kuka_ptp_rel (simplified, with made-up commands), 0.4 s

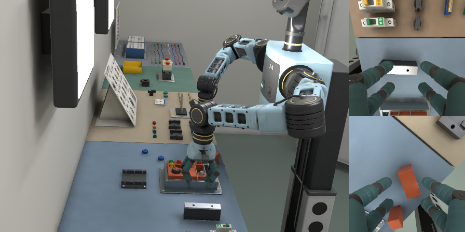R joints 70 79 -102 137 -117 72 26, 297 -257 971, 0 0 -100, -80 -60 0, 42, tips 19 -29 131, 19 29 131, -19 29 131, -19 -29 131. L joints 108 76 -121 125 -95 76 48, 380 295 1050, 0 1 -100, 100 -1 0, 38, tips 19 27 131, 19 -27 132, -19 -27 131, -19 26 131. Torso joints 845. Base. Camera 567 1490 1722, -8 -93 -36, -100 6 6

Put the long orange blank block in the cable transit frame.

R: PTP_REL {A1 -0.83, A2 0.21, A3 -0.12, A4 -0.02, A5 -0.79, A6 -0.44, A7 -10.90}
L: GRIP(37.8)
